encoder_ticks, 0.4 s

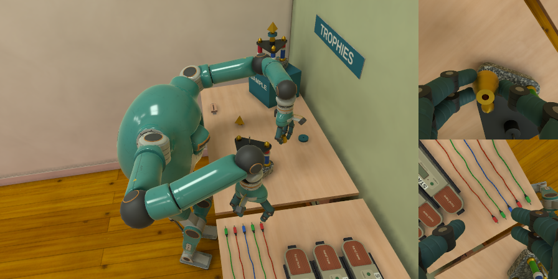R joints 107 99 -67 106 -70 101 47, 430 -385 305, 1 1 -100, -97 22 -1, 50, tips 0 -34 146, 12 33 147, -12 33 147. L joints 111 43 -67 91 -83 98 -42, 497 39 234, 1 0 -100, -41 -91 0, 21, tips 0 19 145, 12 -20 146, -12 -20 146. Torso joints 429. Base. Camera 509 -874 1056, -26 70 -66, 96 24 -11
3269,3179,1283,3253,1251,3192,2586,50,0,-34,146,12,33,147,-12,33,147,3313,2539,1283,3081,1102,3163,1575,21,0,19,145,12,-20,146,-12,-20,146,429,0,0,2048

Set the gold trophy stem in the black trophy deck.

3269,3179,1283,3253,1250,3192,2586,50,0,-35,146,12,33,147,-12,33,147,3333,2603,1338,3309,1191,3186,1763,7,0,6,140,12,-10,143,-12,-10,143,429,0,0,2048
